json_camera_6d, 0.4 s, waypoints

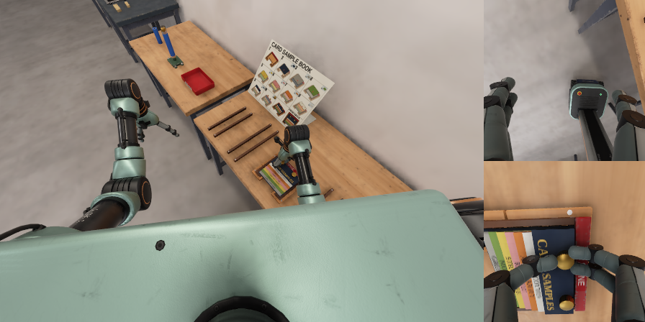R 194 9 787, 0 44 90, 79 -55 27, 13, tips 0 -16 129, 12 13 130, -12 14 130. L -364 -111 708, 0 44 90, 99 -11 5, 126, tips 0 75 145, 12 -74 147, -12 -74 147. Base. Camera 1609, 0 -44 -90
{"right": {"position": [0.194, 0.009, 0.787], "rotation": [-0.617, -0.708, 0.342, 0.787, -0.554, 0.271], "gripper": 0.013, "thumb": [0.000, -0.016, 0.129], "index": [0.012, 0.013, 0.130], "middle": [-0.012, 0.014, 0.130]}, "left": {"position": [-0.364, -0.111, 0.708], "rotation": [-0.118, -0.892, 0.437, 0.993, -0.106, 0.052], "gripper": 0.126, "thumb": [0.000, 0.075, 0.145], "index": [0.012, -0.074, 0.147], "middle": [-0.012, -0.074, 0.147]}, "base": [0.000, 0.000, 0.000]}

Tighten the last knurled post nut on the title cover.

{"right": {"position": [0.195, 0.010, 0.787], "rotation": [0.248, -0.869, 0.429, 0.969, 0.224, -0.107], "gripper": 0.000, "thumb": [0.000, -0.009, 0.125], "index": [0.012, 0.007, 0.127], "middle": [-0.012, 0.008, 0.127]}, "left": {"position": [-0.363, -0.111, 0.708], "rotation": [-0.118, -0.892, 0.437, 0.993, -0.106, 0.052], "gripper": 0.126, "thumb": [0.000, 0.075, 0.145], "index": [0.012, -0.074, 0.147], "middle": [-0.012, -0.074, 0.147]}, "base": [0.000, 0.000, 0.000]}
